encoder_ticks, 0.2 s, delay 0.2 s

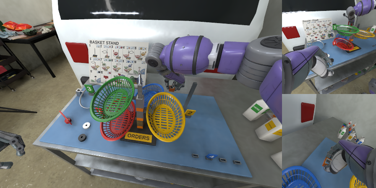R joints 123 27 -105 80 71 -106 154, 592 -219 915, 18 -3 -98, -18 -98 0, 22, tips 15 28 124, 24 65 125, 7 64 125, -10 43 56. L joints 103 115 -89 124 131 -47 -23, 309 333 947, -17 -47 -87, -94 34 0, 15, tips 15 -32 125, 24 -61 125, 7 -62 125, -10 -40 66. Torso joints 392. Base. Head -6 44. Camera 181 -9 1276, 72 -8 -69, -11 -99 0
3446,2356,850,2954,2852,842,3806,22,15,28,124,24,65,125,7,64,125,-10,43,56,3221,3361,1036,3460,3542,1508,1788,15,15,-32,125,24,-61,125,7,-62,125,-10,-40,66,392,0,0,2048,1978,2544

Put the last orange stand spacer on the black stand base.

3524,2381,878,3056,2840,839,3670,7,17,47,118,22,56,122,6,54,121,-10,43,56,3220,3360,1034,3459,3542,1510,1787,15,15,-31,125,24,-61,126,7,-61,126,-10,-40,66,394,0,0,2048,1976,2543
